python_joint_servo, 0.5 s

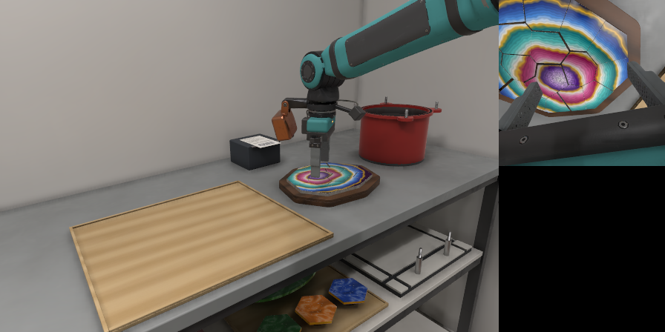R joints 9 -8 117 0 70 -39, 553 -78 72, 0 0 -100, -49 87 0, 110. Camera 23 556 359, 74 -58 -33, -63 -78 -4
arm.servo_j([0.157, -0.140, 2.045, 0.002, 1.230, -0.673])
arm.gripper.move(0.110)

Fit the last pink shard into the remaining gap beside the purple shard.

arm.servo_j([0.157, -0.349, 2.063, 0.002, 1.424, -0.672])
